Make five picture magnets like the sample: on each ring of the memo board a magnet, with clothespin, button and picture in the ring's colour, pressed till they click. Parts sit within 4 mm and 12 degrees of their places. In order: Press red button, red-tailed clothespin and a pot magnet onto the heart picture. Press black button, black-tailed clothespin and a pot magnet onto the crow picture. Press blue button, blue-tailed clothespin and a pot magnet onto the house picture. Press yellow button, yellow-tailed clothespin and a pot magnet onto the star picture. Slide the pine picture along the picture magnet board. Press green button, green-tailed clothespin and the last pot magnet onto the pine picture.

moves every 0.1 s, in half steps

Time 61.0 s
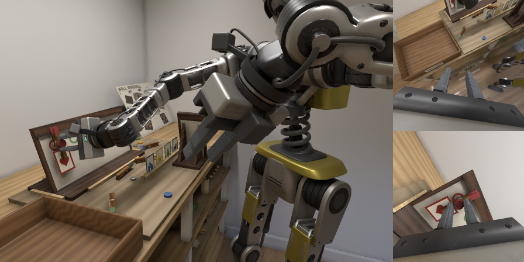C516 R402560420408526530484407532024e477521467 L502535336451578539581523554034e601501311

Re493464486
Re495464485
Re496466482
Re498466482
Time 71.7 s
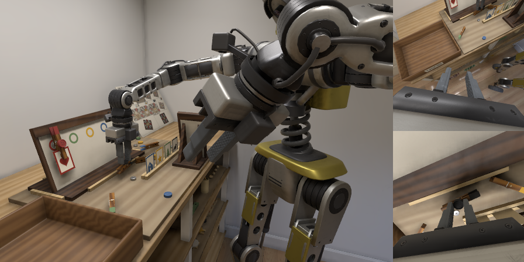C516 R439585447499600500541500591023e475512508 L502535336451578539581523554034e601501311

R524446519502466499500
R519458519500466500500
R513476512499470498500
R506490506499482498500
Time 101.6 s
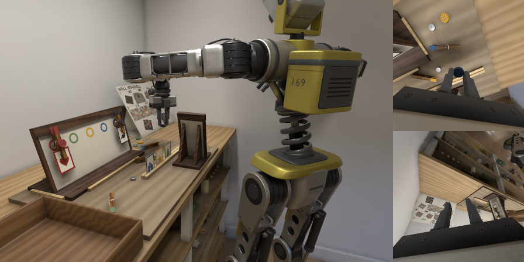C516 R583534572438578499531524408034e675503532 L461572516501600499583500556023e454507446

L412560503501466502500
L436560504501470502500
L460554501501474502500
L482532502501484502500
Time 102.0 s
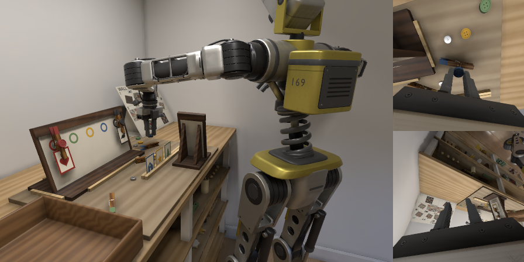C516 R583534572438578499531524408034e675503532 L449584517500600499569500572023e455512447

L494510500
hold
L502500499
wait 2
L502514499
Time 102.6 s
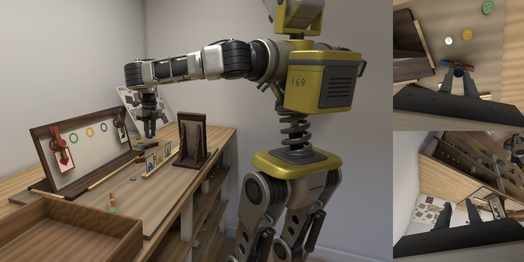C516 R583534572438578499531524408034e675503532 L449584517500600500568500573023e455512447

L501526497e501504504
L499528498
L500522500502500499500
L500522500
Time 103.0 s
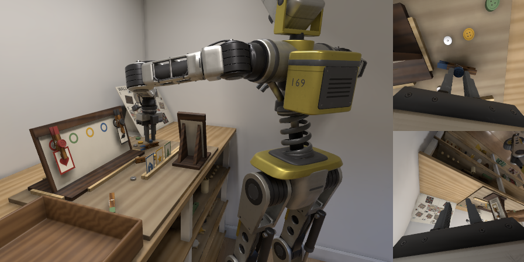C516 R583534572438578499531524408034e675503532 L449590517500600500568500573023e455514448

L500520500
L501522502
L500530500
L500532500
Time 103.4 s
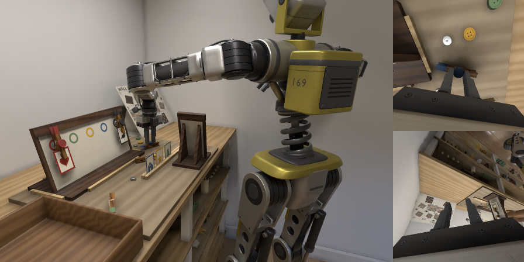C516 R583534572438578499531524408034e675503532 L449592517500600500568500573023e456515449

L500524500
L500502500
L500480500
L501474502
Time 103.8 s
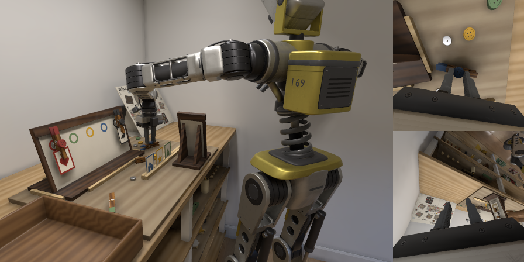C516 R582534573438579499531523408034e675503532 L449591517500600500568500573023e455514448

hold
hold
hold
hold
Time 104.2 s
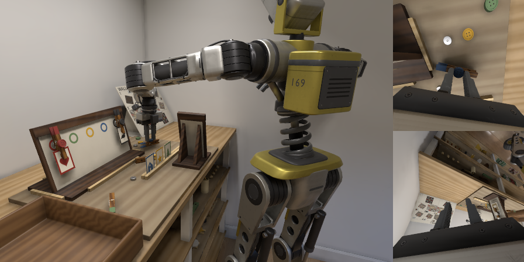C516 R583534572438578499531524408034e675503532 L449589517500600500568500573023e455514448

hold
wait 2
L486494503501518502500
L467488509501540502500
L440482515503558503500
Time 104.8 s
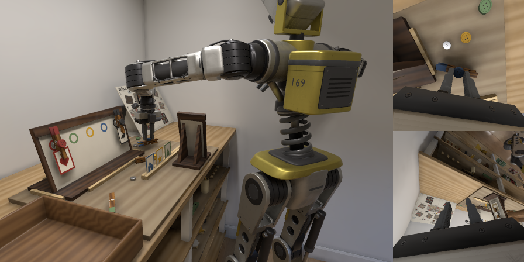C516 R583534572438578499531524408034e675503532 L447588517499600501575500566023e455513448

L421478517503566503500
L431480509505560502500e503488514
L454484501508548504500
L475490496505528502500
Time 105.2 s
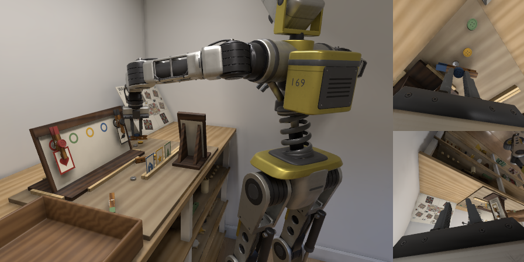C516 R583534572438578499531524408034e675503532 L432583520499600505597500524023e456512451

hold
hold
hold
hold
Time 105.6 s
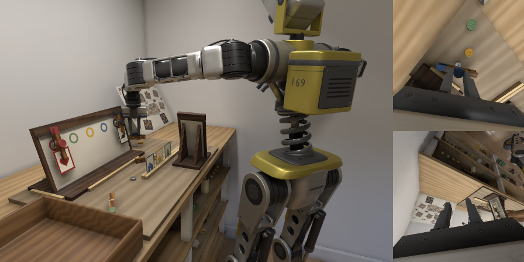C516 R583534572438578499531524408034e675503532 L431583520499600506598500520023e456511451

L500514500
L498526501
L500528500
L500524500
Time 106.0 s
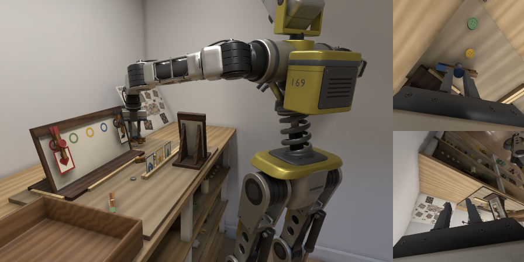C516 R583534572438578499531524408034e675503532 L431587520499600506598500520023e456513452

L500520500503500501500
L500520500
L500522500
L500528500
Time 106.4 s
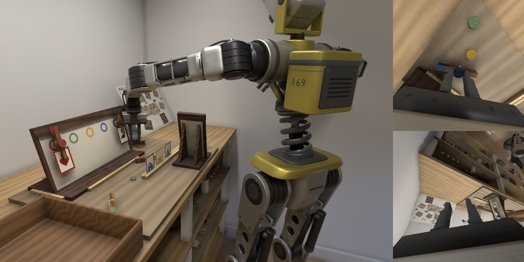C516 R583534572438578499531524408034e675503532 L431590520498600507598500520023e457515452

L499530498
L499522498
L501486497
L501452497
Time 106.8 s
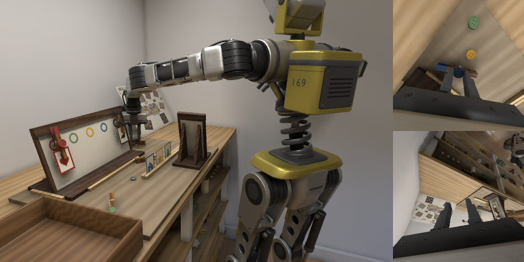C516 R583534572438578499531524408034e675503532 L431589520498600507598500520024e457515451

L500448500
hold
hold
hold
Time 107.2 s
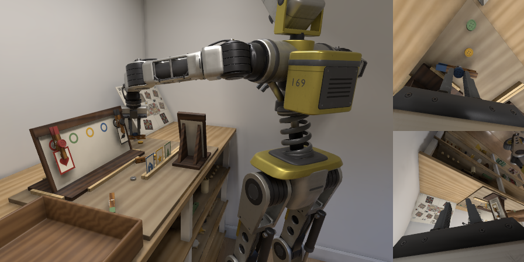C516 R583534572438578499531524408034e675503532 L431583520498600507598500520024e456512450

hold
L508482504505508509500
L518466509510516518500e487474464
L536450513518522526500
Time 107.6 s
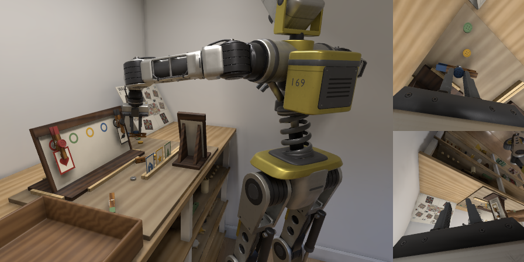C516 R583534572438578499531524408034e675503532 L432580520494599509599504516023e454510446

L555444517521526529500
L567440521521528531500
L571442522519528529500
L574442523518526528500
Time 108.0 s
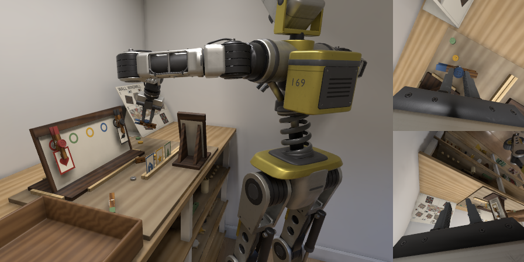C516 R583534572438578499531524408034e675503532 L446567525475592529596527497023e452505438

L576444522520526527500
L576442522521526529500
L575442520518526528500
L576444522518526528500
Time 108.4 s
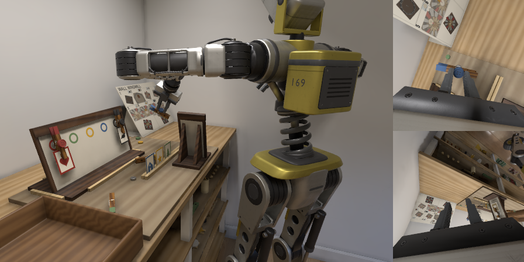C516 R583534572438578499531524408034e675503532 L462554529464580548586548485023e452504438

L574446523520524527500e501486521
L565452517517522524500e505490526
L549462512512516517500e502494518
L528480507507508508500
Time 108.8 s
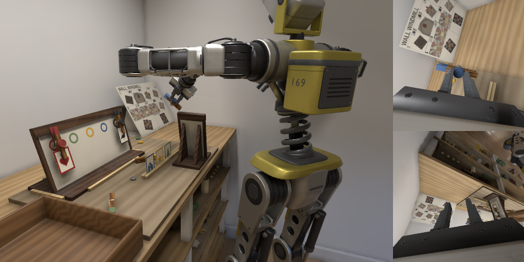C516 R583534572438578499531524408034e675503532 L476544533460566563574564480023e453502442

hold
hold
hold
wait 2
L498502501
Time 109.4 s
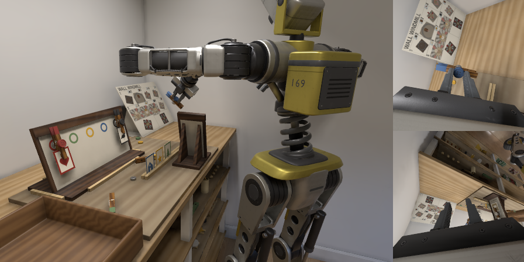C516 R583534572438578499531524408034e675503532 L477543533460565564573565480023e453502443

L498502501499502503500
hold
L500500500500500500500
hold
hold
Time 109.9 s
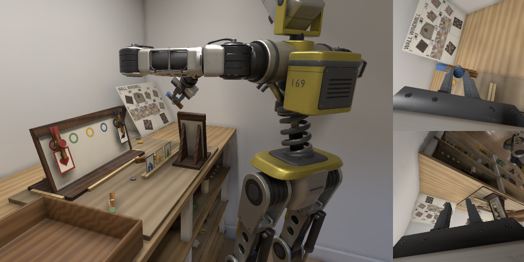C516 R583534572438578499531524408034e675503532 L477543533460565564573565479023e453502443

B500500505
B500500513
B500500523
R497500499 L499500498 B500500532
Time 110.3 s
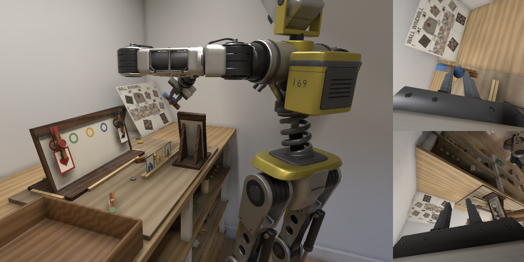C516 R576534572438578496536524410034e672503536 L473543528457565562574565483023e453502438

B500500541
L499500498 B500500548
R498500501 B500500556
B500500563
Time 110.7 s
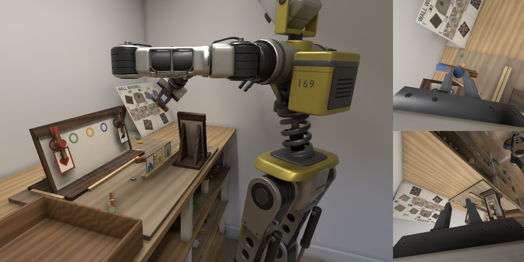C516 R556534570439578486549524416034e657503548 L460543510448565555575565494023e454502420

L499500498 B500500568
B500500573
B500500577
B500500579
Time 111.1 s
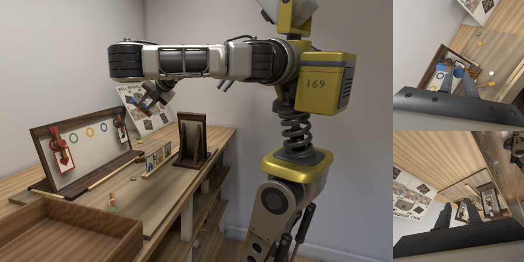C516 R528534561444578473567523429034e632503562 L448543481437565542575565511023e462502392

R499500498 B500500581
B500500582
B500500581
B500500579
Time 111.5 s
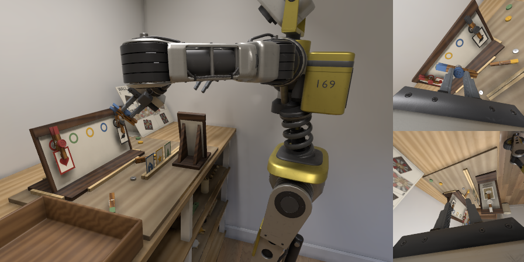C516 R500534544452578460582523448034e601503571 L442543448429565525570565529023e478502365

B500500576
B500500572
B500500568
B500500562
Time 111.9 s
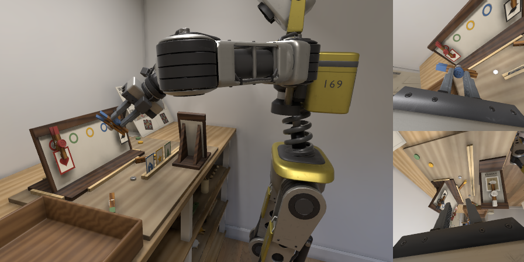C516 R480534524462579451591523467034e572503572 L444543418425565509562565543023e497502344

R501500502 B500500555
B500500547
B500500540
L499500503 B500500531
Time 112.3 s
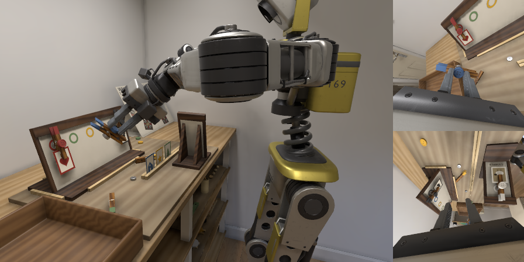C516 R469534510469579446595523479034e553503569 L449543399424565499556565551023e512502333

R501500502 B500500522
B500500512
L499500503
R501500502
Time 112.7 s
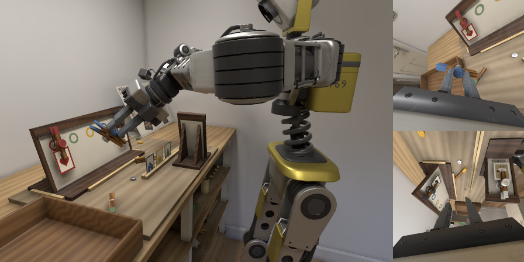C516 R467534507471578445596524482034e547503568 L450543396424565496554565553023e517502330

hold
hold
hold
R500492487508502493500 L501490508496510508500
R498484471518506485500 L503484520493522517500
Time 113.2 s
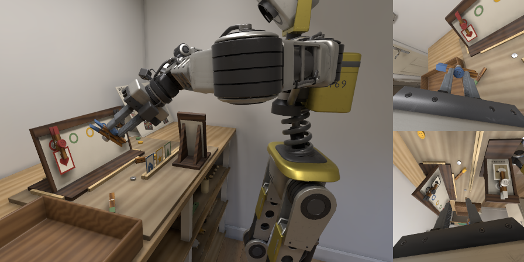C516 R467533506472580447596522482034e546503567 L450542396423564498554567551023e517502330

R494490441523508481500 L510494547490530527500
R491502414523508481500 L518512574488534532500
R489512404521508482500 L523528589486532533500
R489516402520508484500 L526534593487528530500e459542546
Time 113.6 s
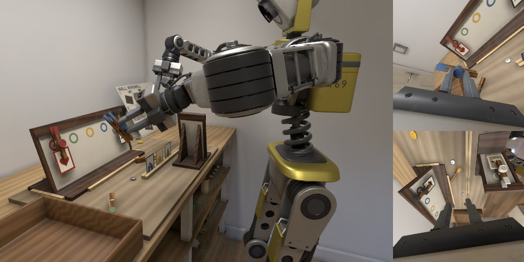C516 R466533490481591463597512479034e528501557 L453544410412546512548582532023e514508333

R491520401519506487500 L527538594488526527500e457544558
R491522403517506488500 L526542591488524527500e461550563
R491524403517506488500e430484410 L527546588488522527500e466556567
R489526404519506487500 L527546588487520530500e472558571
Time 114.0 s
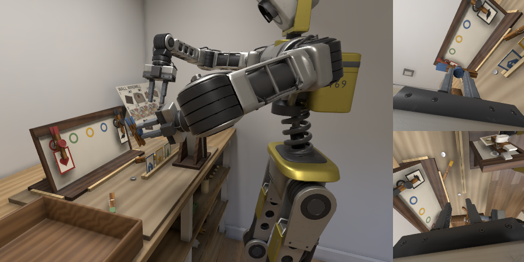C516 R464537471488596475597506476034e510498539 L458552428408531524536591519023e505519347

R490528406521508486500 L526548584485520535500e479558573
R492534412523508486500 L523550577485522537500e486552569
R496538436523508488500 L517542553487520534500
R499538462521508488500 L510530528489516529500
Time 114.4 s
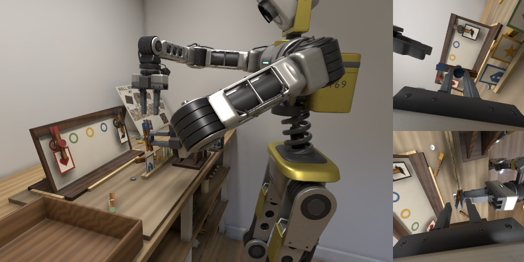C516 R462545451499600494595499470034e499497516 L464564446407508537510599503023e502530361

R503544484513506493500 L507516513493508517500
R502548495
R502540499
R500528500
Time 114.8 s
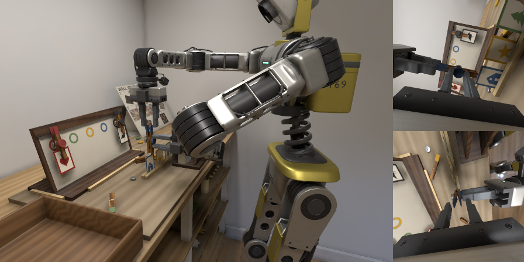C516 R462553449502600499595498468034e498501510 L465566448408502540502600500023e502532363

R500516500
hold
hold
hold
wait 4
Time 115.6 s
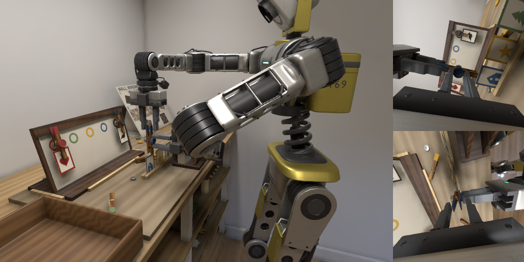C516 R462556448502600499595498468034e498502511 L465566447408502540502600500023e502531363

R500500500500500500475 L500498500
hold
hold
hold
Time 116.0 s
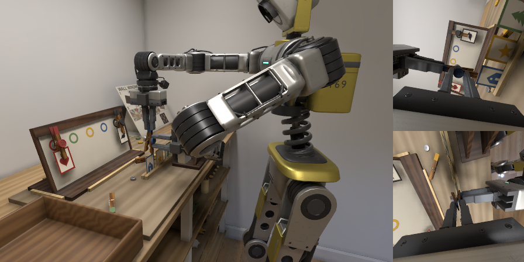C516 R462556448502600499595498468011e498502511 L465566447408503540503600500023e502531362

R500504500 L500502500
R499510498500500500497 L499508498501502502500
R501514497502502499506 L499514498
R499518498502502499509 L499516498501502502500
